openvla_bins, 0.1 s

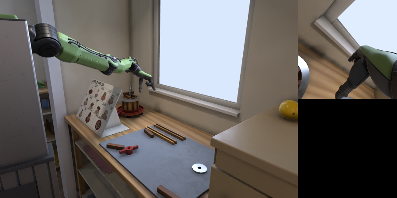R -9 -65 1366, 18 98 -1, 89 -16 42, 68, tips 15 -11 123, 15 100 125, 6 44 74, -10 41 66. Camera 529, 0 -96 -28

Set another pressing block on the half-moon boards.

119 126 136 128 125 127 181 128 128 128 128 128 128 128 128 128 128 128 128
